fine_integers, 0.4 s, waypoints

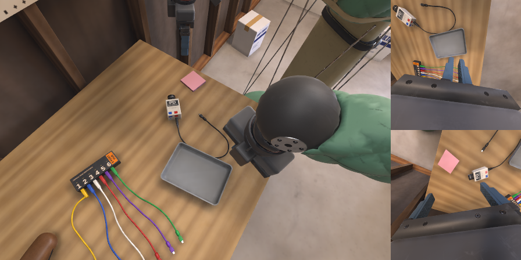R 667 -17 239, 3 2 -100, 30 95 3, 110. L 703 399 285, 2 -12 -99, -28 95 -12, 12. Camera 865 488 696, -22 -38 -90, -92 38 6
66685,-1719,23917,4776,30836,441,11000,70320,39894,28500,-4480,30992,-1897,1219

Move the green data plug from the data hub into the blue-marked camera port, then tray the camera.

67348,-309,23396,6044,30524,663,11000,71531,39635,27574,-5585,30784,-2467,1219
